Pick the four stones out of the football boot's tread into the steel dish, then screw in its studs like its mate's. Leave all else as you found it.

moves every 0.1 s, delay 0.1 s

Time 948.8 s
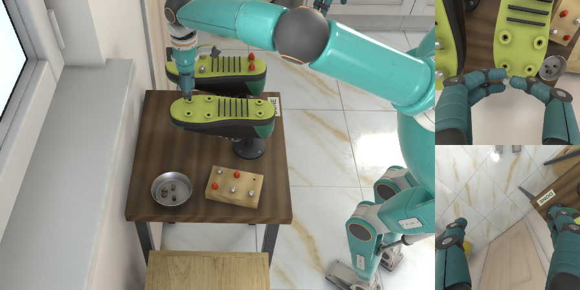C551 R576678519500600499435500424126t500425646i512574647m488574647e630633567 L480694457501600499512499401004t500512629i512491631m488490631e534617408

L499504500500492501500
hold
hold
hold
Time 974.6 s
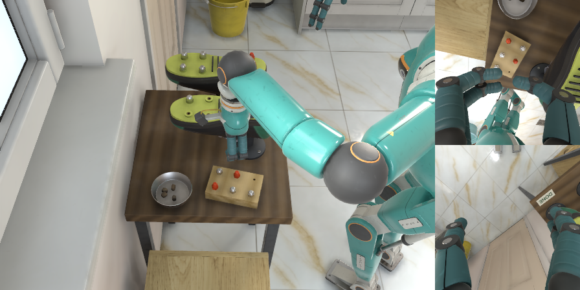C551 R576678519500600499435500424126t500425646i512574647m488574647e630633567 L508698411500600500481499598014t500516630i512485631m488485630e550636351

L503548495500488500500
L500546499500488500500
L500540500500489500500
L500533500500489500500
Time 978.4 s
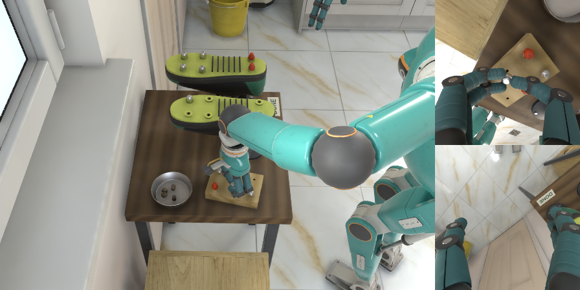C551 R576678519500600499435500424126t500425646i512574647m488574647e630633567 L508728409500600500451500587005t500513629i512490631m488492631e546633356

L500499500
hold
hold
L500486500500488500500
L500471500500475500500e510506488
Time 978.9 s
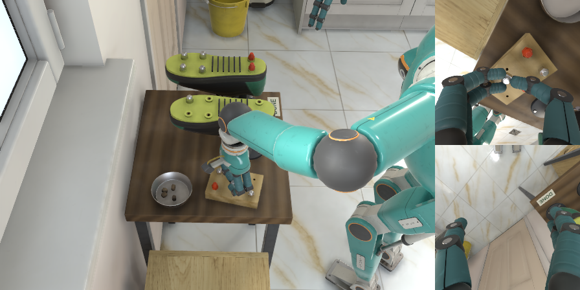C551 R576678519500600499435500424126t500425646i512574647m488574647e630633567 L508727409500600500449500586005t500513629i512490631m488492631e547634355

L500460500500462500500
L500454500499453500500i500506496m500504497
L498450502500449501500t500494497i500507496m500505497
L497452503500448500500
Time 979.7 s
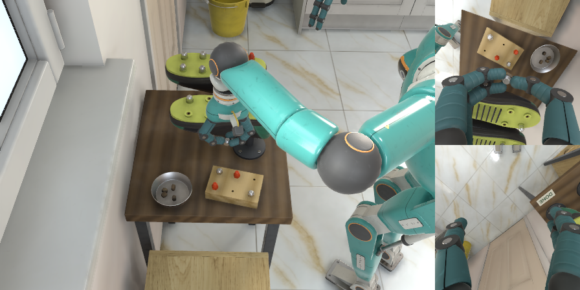C551 R576678519500600499435500424126t500425646i512574647m488574647e630633567 L502693416500600500405500468004t500513629i512490631m488492631e548634354

L469500538500449500500
L469501538500449501500
L470501536500448501500e482487550
L471500534500448501500
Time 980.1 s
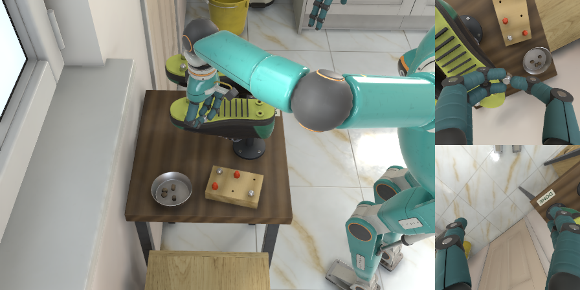C551 R576678519500600499435500424126t500425646i512574647m488574647e630633567 L489692433500600499454500411004t500513629i512490631m488492631e539622375

L476502529500448501500
L481503523500450501500
L488506514501458501500
L495508506501469501500
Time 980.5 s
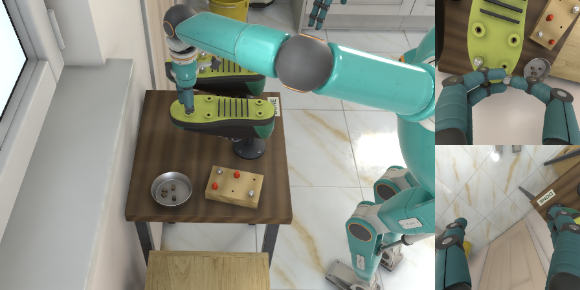C551 R576678519500600499435500424126t500425646i512574647m488574647e630633567 L480694445500600499527499404004t500513629i512490631m488492631e534620394

L498506501500482500500
L500503500500494500500m500504497
L500501500t500496498i500506497m500503498
hold
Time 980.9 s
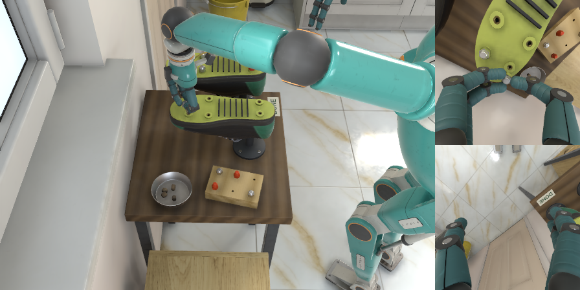C551 R576678519500600499435500424126t500425646i512574647m488574647e630633567 L479696446500600500548500412004t500513629i512490631m488492631e533620397

L501500500
L503504500502499500500
L505509499504497500500
L505510499503496500500
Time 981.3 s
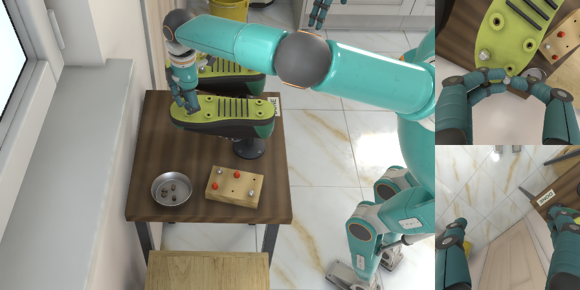C551 R576678519500600499435500424126t500425646i512574647m488574647e630633567 L480697446500600502548502413005t500513629i512490631m488492631e533620396

L503508499501496500500e499504495
L501506500
L500505500500501500500
L500503501500508500500
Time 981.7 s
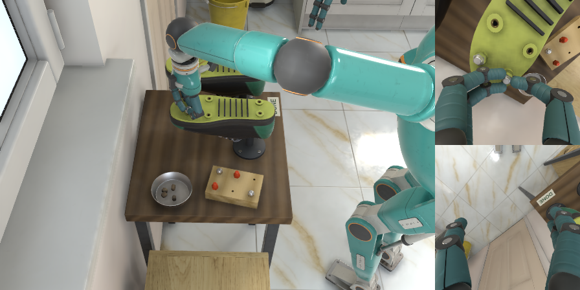C551 R576678519500600499435500424126t500425646i512574647m488574647e630633567 L481700445500600504552503415005t500513629i512490631m488492631e533621394

L500502500500518499500
L500500500500532500500t500495497m500504498
L500500500500543500500i500504498m500503498
L500500500500551500500m500504498e497506501
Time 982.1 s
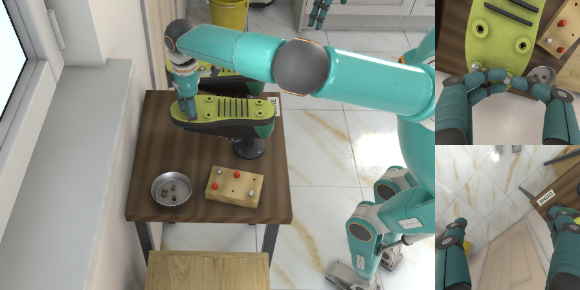C551 R576678519500600499435500424126t500425646i512574647m488574647e630633567 L481701445501600503520503402004t500513629i512491631m488491631e533622394

L500500500500555500500i500505497m500504497
L500500500500555500500t500493497i500506497m500505497
L500500500499556500500
L499500500499556501500t500493496i500507496m500506496e498505501
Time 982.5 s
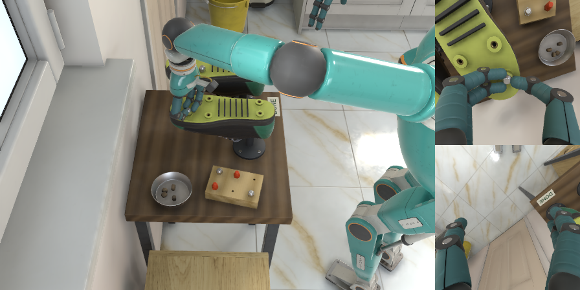C551 R576678519500600499435500424126t500425646i512574647m488574647e630633567 L481701445503600501443503418004t500513629i512490631m488491631e532624395

L500500500500556501500
L499500500501556501500t500493496
L499500500500556500500
L499500500500556501500
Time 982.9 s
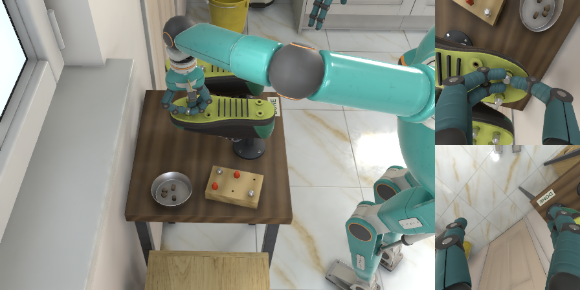C551 R576678519500600499435500424126t500425646i512574647m488574647e630633567 L481701446502600499401502486004t500512629i512490631m488491631e532625395

L499500500501556501500
L499500500501556500500
L499500500501556500500
L500499500501556500500
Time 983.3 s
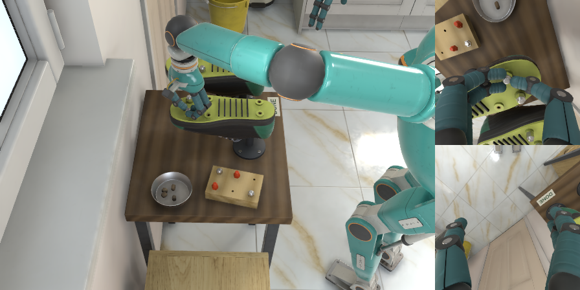C551 R576678519500600499435500424126t500425646i512574647m488574647e630633567 L481701446501600499423501564004t500512629i512490631m488491631e532625395

L500499500501556500500
L500499500501556500500e502496499
L500499500501556500500
L500499500501556499500
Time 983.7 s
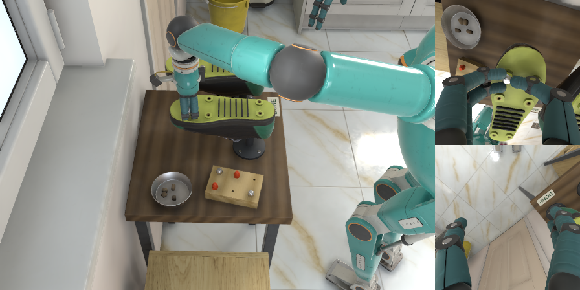C551 R576678519500600499435500424126t500425646i512574647m488574647e630633567 L481701446500600500495500600004t500513630i512490631m488491631e532625394

L500499500500556499500
L500499500500556500500
L500499500500556500500
L500499500500556500500
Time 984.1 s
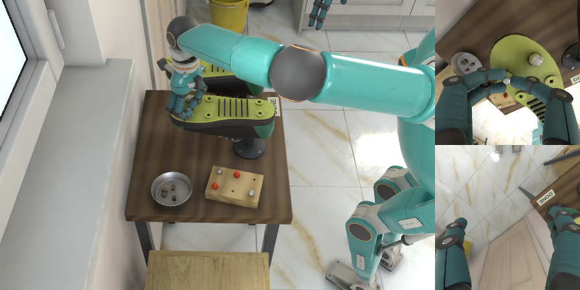C551 R576678519500600499435500424126t500425646i512574647m488574647e630633567 L481701446500600500570500571004t500513630i512490631m488491631e532625394

L500499500500556499500
L500499500500556499500e502496502
L500499500500556500500
L500499500500554500500
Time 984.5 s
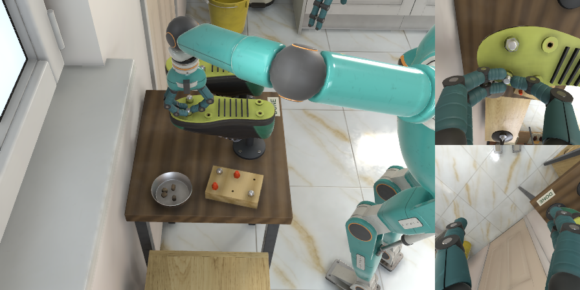C551 R576678519500600499435500424126t500425646i512574647m488574647e630633567 L481701445500600500600500496004t500513630i512490631m488491631e532624394

L500499499500548499500
L500499500500529499500
L500499500500510500500
hold
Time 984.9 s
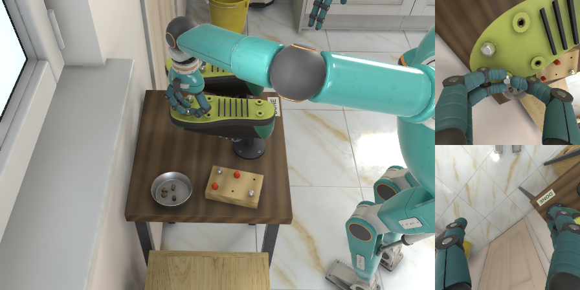C551 R576678519500600499435500424126t500425646i512574647m488574647e630633567 L481701445500600500583500444004t500513630i512490631m488491631e532624394

L500499500500500500500
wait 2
Lt500495497i500505497m500505497
L500499500500499500500t500498499i500502499m500502499
L500499500500498500500t500501500i500499500m500499500
L500499500500498500500t500502500i500498500m500498500
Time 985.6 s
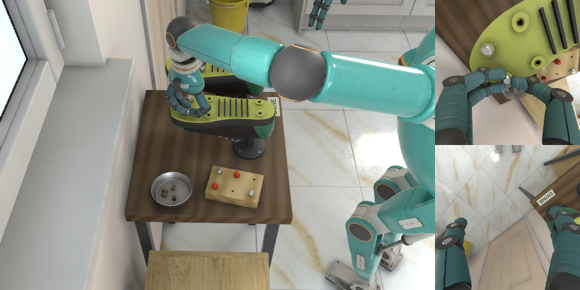C551 R576678519500600499435500424126t500425646i512574647m488574647e630633567 L481701445500600500583500444004t500513630i512490631m488491631e532624394

L500500500500498500500t500504500i500496500m500496500
L500500500500494500500t500504500i500495500m500495500
L500499500500479500500t500502500m500495500
L500498501500463500500
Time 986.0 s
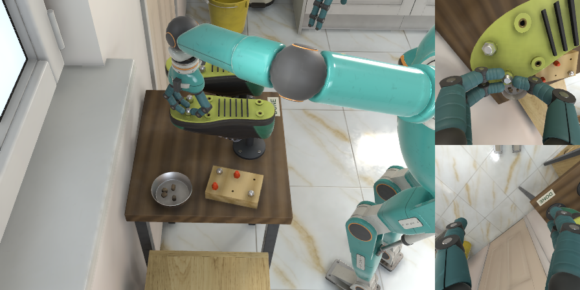C551 R576678519500600499435500424126t500425646i512574647m488574647e630633567 L481701445500600500586500449011t500516630i512487631m488488631e532624394

L500498501500452500500e500499501
L500499500500446500500
L500500500500444500500
L500500501500445500500
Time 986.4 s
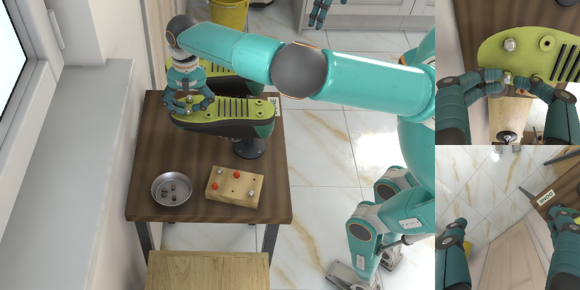C551 R576678519500600499435500424126t500425646i512574647m488574647e630633567 L481700446500600500599500512014t500517630i512485631m488485631e532623394

L500500500499444500500
L499500500499444500500e500499503
L499500500500444500500
L500500499500444501500
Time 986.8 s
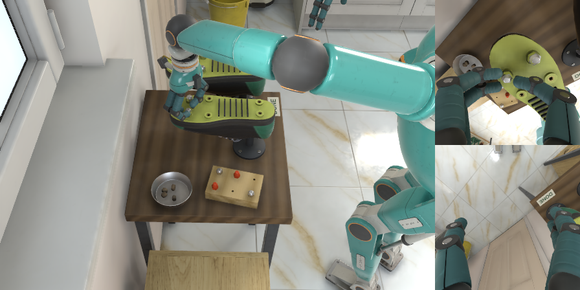C551 R576678519500600499435500424126t500425646i512574647m488574647e630633567 L481700446500600500558500581015t500517630i512485631m488485631e533622396

L500499500500444501500
L500500500500444500500
L500500500500444500500
L500500500500444500500e501497502
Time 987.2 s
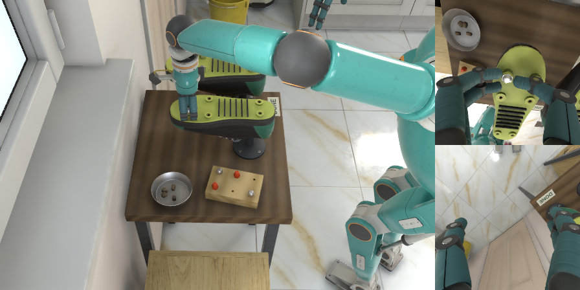C551 R576678519500600499435500424126t500425646i512574647m488574647e630633567 L481700445500600500479500598015t500517630i512485631m488485631e533620397

L500500500500444500500
L500500499500444500500
L500500500500445500500
L500500500500445500500e501497503
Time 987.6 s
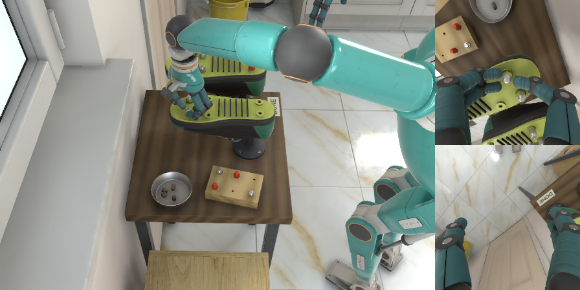C551 R576678519500600499435500424126t500425646i512574647m488574647e630633567 L481700445500600500414500550015t500517630i512485631m488485631e534618399

L500500500500444500500e500500500
L500500499499443500500
L501500499499444500500e500500500
L501500500500444500500
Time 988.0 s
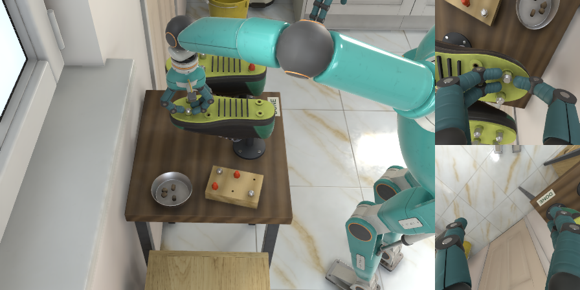C551 R576678519500600499435500424126t500425646i512574647m488574647e630633567 L481700445500600500404500471015t500517630i512485631m488485631e534616400

L500501499500444500500e500501498
L500500500500445500500
L500502500500448500500e500501499
L500503501500455500500e499504497
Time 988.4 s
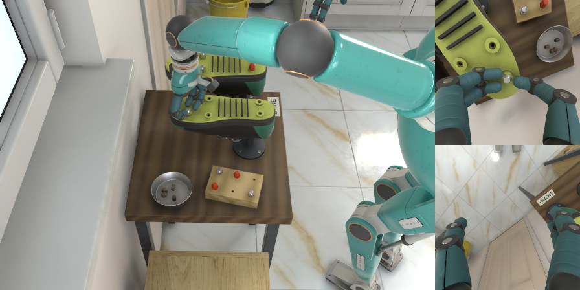C551 R576678519500600499435500424126t500425646i512574647m488574647e630633567 L481700445500600500448500415015t500517630i512485631m488485631e535616400

L500503500500473500500
L500500500500490500500
hold
L500500500
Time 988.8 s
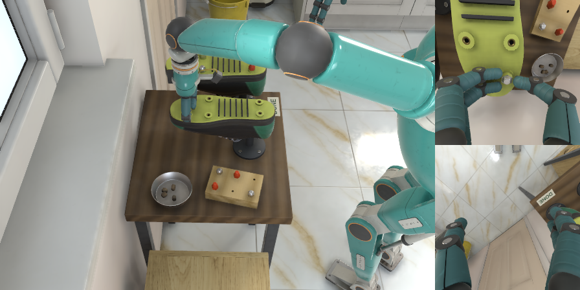C551 R576678519500600499435500424126t500425646i512574647m488574647e630633567 L481701445500600500498500400015t500517630i512485631m488485631e534617399

Lt500495500i500505500m500505500
L500500500500502500500t500494500m500506500
L500500500500503500500i500506500
L500500501500504500500t500501499i500506499m500506499
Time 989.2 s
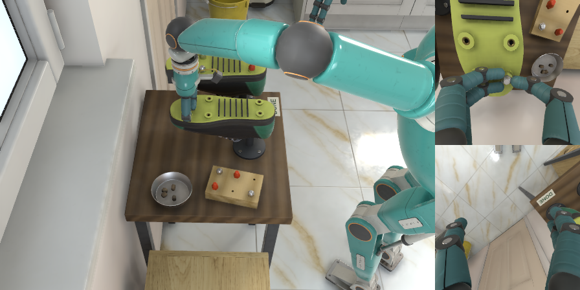C551 R576678519500600499435500424126t500425646i512574647m488574647e630633567 L481701445500600500498500400008t500513630i512488631m488488631e534617399

L500500501500507500500t500502499i500506499m500501499
L500500500500521500500t500499499i500501499m500502499
L500500499500536500500t500495498i500502498m500503498
L499500499500547500500
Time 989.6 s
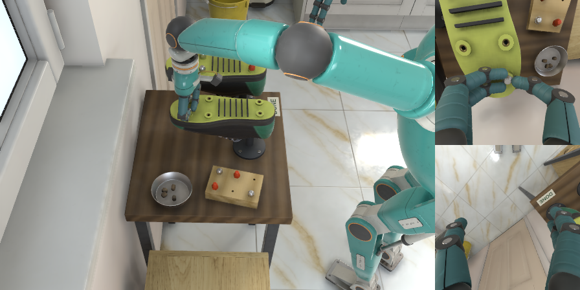C551 R576678519500600499435500424126t500425646i512574647m488574647e630633567 L481701445500600500474500403005t500514630i512492631m488491631e534618399

L499500500500553500500t500495498i500504498m500504498
L499500500500555500500i500505497m500505497e498507494
L499500500500556500500t500494497
L499500500500556500500i500506497m500506497
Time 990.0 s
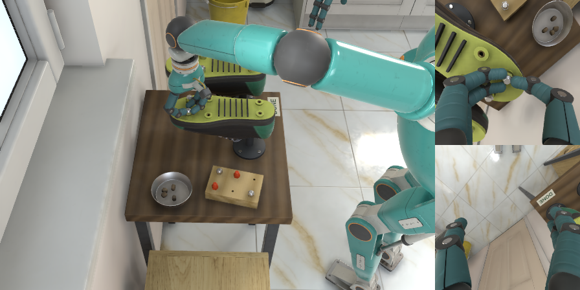C551 R576678519500600499435500424126t500425646i512574647m488574647e630633567 L481701445500600500414500449005t500513630i512491631m488491631e533620397

L499500500500556500500
L500500500500556500500t500493496i500507496m500507496
L500500500500556500500m500508496e498506495
L499500500500556500500t500492495i500508495
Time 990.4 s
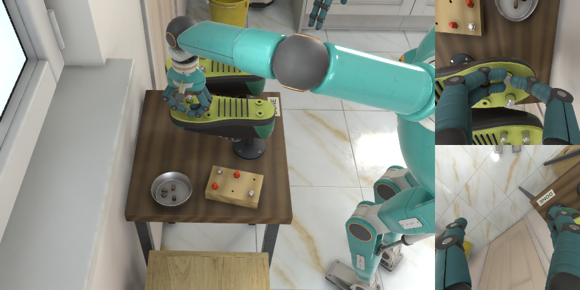C551 R576678519500600499435500424126t500425646i512574647m488574647e630633567 L481701445500600500404500529004t500513630i512491631m488491631e533621396

L499500500500556500500
L499500500500556500500t500491495i500509495m500509495
L500500500500556499500
L500500500500556500500e498505497
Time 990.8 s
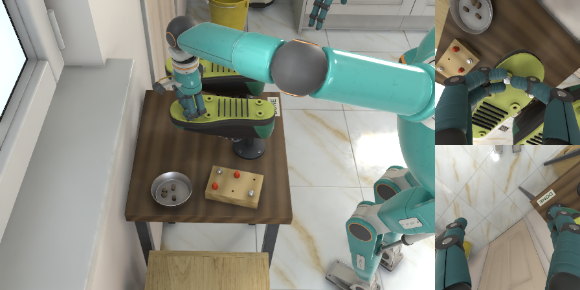C551 R576678519500600499435500424126t500425646i512574647m488574647e630633567 L481701446500600500458500591004t500513630i512491631m488491631e532623395

L500500500500556500500
L500500500500556500500
L500500500500556499500
L500500500500556499500
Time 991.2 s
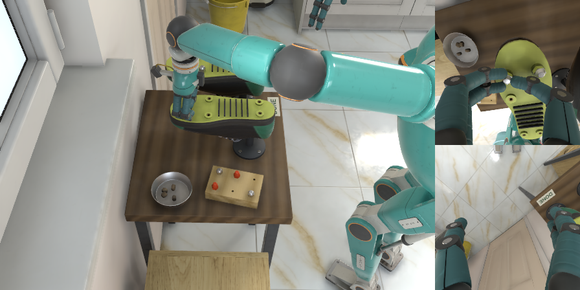C551 R576678519500600499435500424126t500425646i512574647m488574647e630633567 L481701446500600500538500593004t500513630i512492631m488491631e532624394

L500500500500556500500
L500500500501556500500
L500500500500556499500e501498502
L500500500500556500500
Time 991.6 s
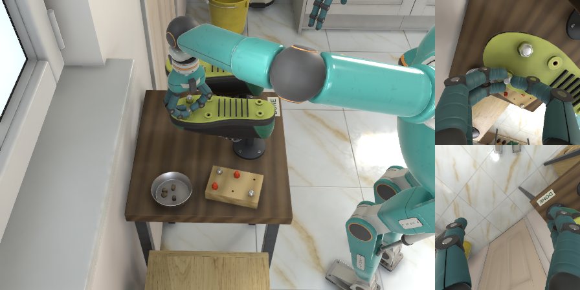C551 R576678519500600499435500424126t500425646i512574647m488574647e630633567 L481701446500600500594500535004t500513630i512492631m488491631e532625393

L500500500500555500500
L500500500500551500500
L500500500500544500500
L500500500500526499500
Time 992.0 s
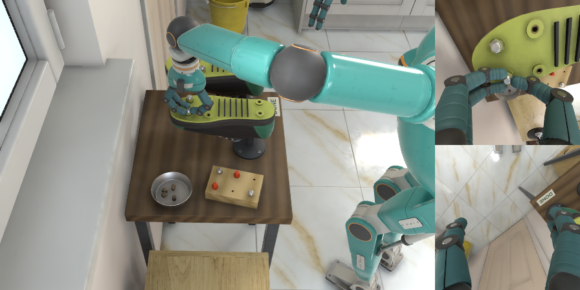C551 R576678519500600499435500424126t500425646i512574647m488574647e630633567 L481701445500600500591500459004t500513630i512492631m488491631e532624394

L500500500500509499500t500492495i500507495m500508495
L500500500500502500500t500493496i500506496m500507496
hold
Lt500495497i500505497m500505497
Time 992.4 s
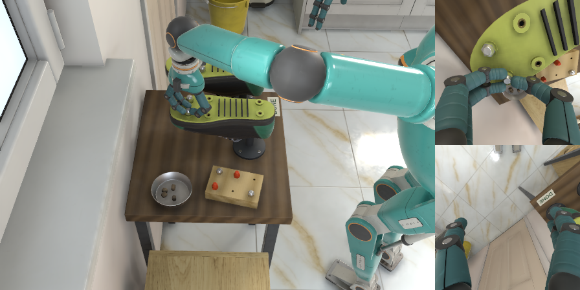C551 R576678519500600499435500424126t500425646i512574647m488574647e630633567 L481701445500600500584500445004t500513630i512492631m488491631e532625393

L500500500500499500500t500498499i500502499m500502499
Lt500501500i500499500m500499500
L500500500500498500500t500502500i500498500m500498500
Lt500504500i500496500m500496500
L500500500500497500500t500505500i500495500m500495500
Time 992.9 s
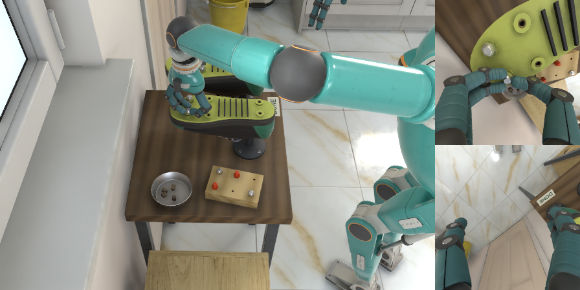C551 R576678519500600499435500424126t500425646i512574647m488574647e630633567 L481701445500600500585500447006t500514630i512491631m488490631e532625393

L500499500500494500500t500502500i500495500m500495500
L500498501500481500500
L500497501500465500500i500498499m500499499e500499501
L500498501500453500500t500499499
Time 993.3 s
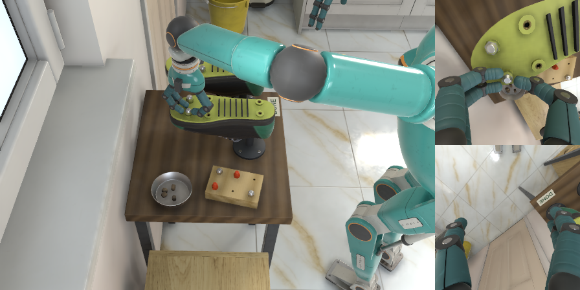C551 R576678519500600499435500424126t500425646i512574647m488574647e630633567 L481701445500600500591500459015t500517630i512486631m488485631e532624394

L500499500500447500500t500499500
L500499500500445500500
L500500500500444500500e500499501
L500501500500444500500
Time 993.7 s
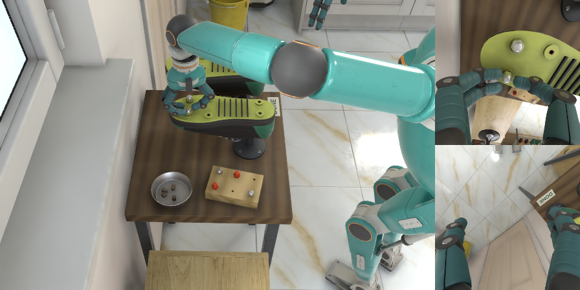C551 R576678519500600499435500424126t500425646i512574647m488574647e630633567 L481700446500600500595500532014t500516630i512485630m488485630e533623394

L499501499500444500500
L499500500500444500500
L500500500500444500500
L500500500499444500500e502497501
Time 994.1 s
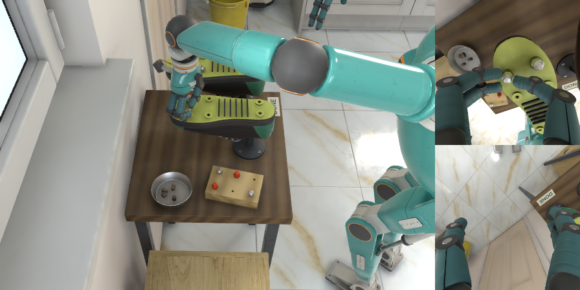C551 R576678519500600499435500424126t500425646i512574647m488574647e630633567 L481700446500600500541499591014t500516630i512485630m488485630e533622395

L500500500499445500500
L500500500500444500500
L500500500500444500500
L500500500500444500500
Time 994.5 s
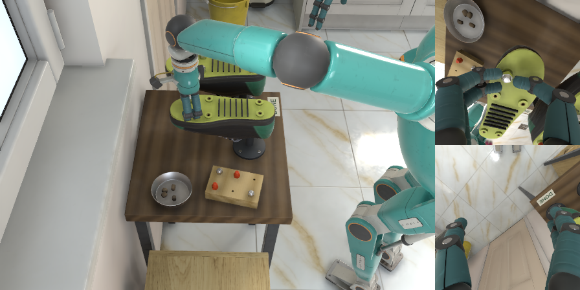C551 R576678519500600499435500424126t500425646i512574647m488574647e630633567 L481700446500600500460500592014t500516630i512485630m488485630e533620397

L499500500500444501500e501496503
L500500499500444500500
L500500499500444500500
L500500500500444500500
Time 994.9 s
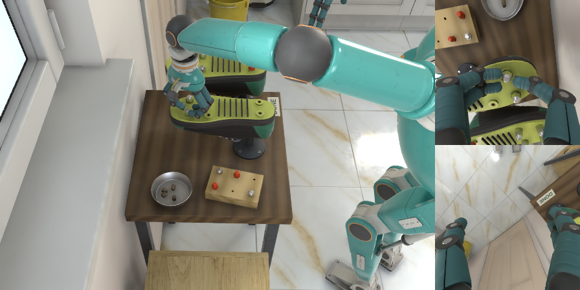C551 R576678519500600499435500424126t500425646i512574647m488574647e630633567 L481700445500600500405500532014t500516630i512485630m488485630e534618398

L501500500500444500500e500499501
L501500500500444500500
L500500499499443500500e500502498
L500499500500444500500
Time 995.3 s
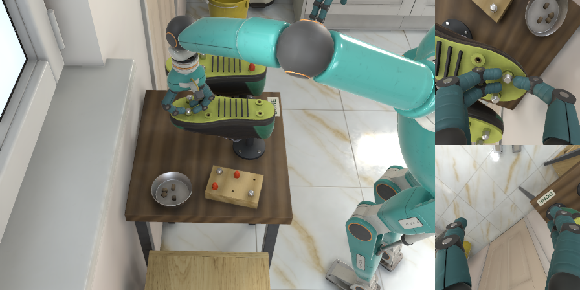C551 R576678519500600499435500424126t500425646i512574647m488574647e630633567 L481700445500600500412500452014t500516630i512485630m488485630e534616400

L500502499500445500500e500499502
L501502501500450500500e499501501
L500503500500458500500
L500502499500475500500
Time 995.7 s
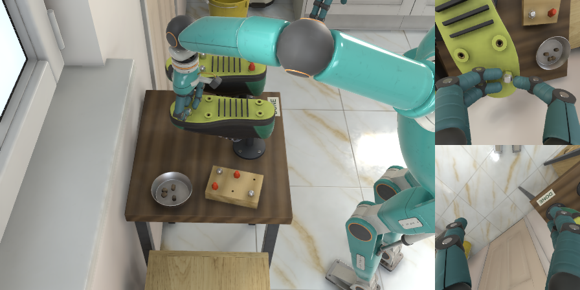C551 R576678519500600499435500424126t500425646i512574647m488574647e630633567 L481701446500600500473500404014t500516630i512485630m488485630e534617400

L500500500500491500500
hold
hold
L500500501500501500500t500496500i500504500m500504500
